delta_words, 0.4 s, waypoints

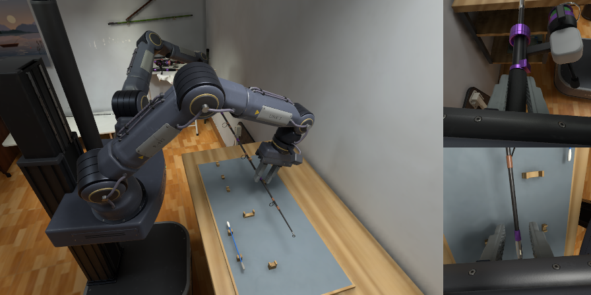R 138 542 582, -34 94 -9, -90 -35 -25, 33. L -44 547 1211, 32 63 -71, -95 17 -27, 24. Base. Camera 636, 1 59 81, 100 -1 0

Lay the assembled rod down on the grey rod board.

R right 5 up 40 away 2 tipaway 2 tipright 7 open 40 L up 1 tipnear 1 close 24 B500500500
